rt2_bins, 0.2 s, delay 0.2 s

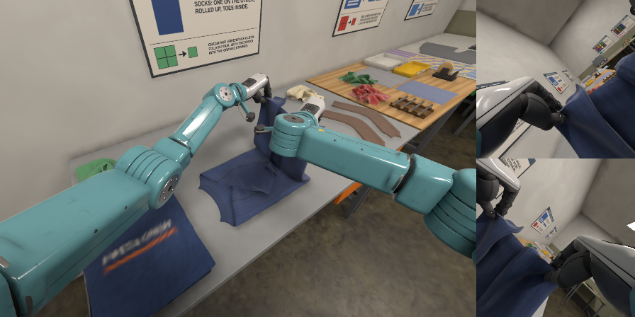R 669 -61 1075, 59 -25 -77, 71 -29 64, 3, tips 16 34 125, 22 52 126, 4 52 127. L 795 86 1076, 62 -32 -71, -64 32 -70, 1, tips 14 -34 125, 22 -50 126, 5 -51 127. Base. Head 14 43. Camera 139 20 1397, 71 18 -68, 25 -97 0

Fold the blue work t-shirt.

0 128 128 127 128 128 128 255 128 128 128 128 128 128 128 128 128 128 128 128 128 128 128 255 128 128 128 128 128 128 128 129 128 128 128 128 128 128
